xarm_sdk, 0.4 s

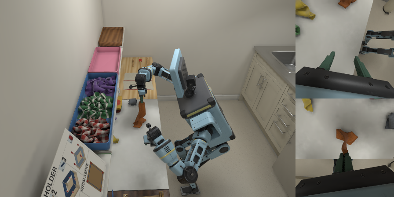R 484 -140 225, -3 14 -99, 13 -98 -14, 3. L 430 271 191, 3 -42 -91, -100 -8 0, 60. Base. Camera 518 1239 1348, -5 -78 -62, -100 5 2
right.set_servo_cartesian([483.7, -139.5, 225.1, -171.9, 0.5, 7.4])
right.set_gripper_position(27)
left.set_servo_cartesian([429.8, 271.2, 191.1, 179.9, -25.0, -85.3])
left.set_gripper_position(464)
base.move(0.0, 0.0, 0.0)

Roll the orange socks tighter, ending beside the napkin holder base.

right.set_servo_cartesian([484.6, -146.7, 219.5, -171.6, 0.5, 7.4])
right.set_gripper_position(39)
left.set_servo_cartesian([429.8, 271.1, 191.1, 179.9, -25.0, -85.3])
base.move(-0.1, 0.1, 0.0)
